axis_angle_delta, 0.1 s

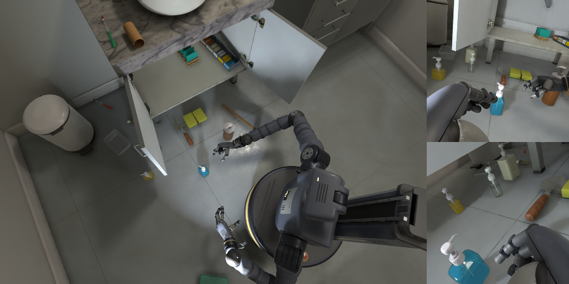R 523 -171 118, 13 82 -55, 97 -21 -9, 26, tips 15 18 124, 15 75 125, 6 44 74, -10 40 66, -21 39 60. L 338 142 255, -10 -77 -63, -96 25 -15, 96, tips 15 12 123, 21 -106 124, 4 -106 125, -13 -107 122, -28 -104 102. Base. Camera 416 241 1621, 11 -31 -94, -93 -37 1

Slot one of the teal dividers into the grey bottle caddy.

right position: 0.9 2.9 1.5; rotation: -0.78 0.21 -0.59 6.8; gripper: 2.6; thumb: 0.0 0.0 0.0; index: 0.1 0.1 0.0; middle: 0.0 0.0 0.0; ring: 0.0 0.0 0.0; little: 0.0 0.0 0.0
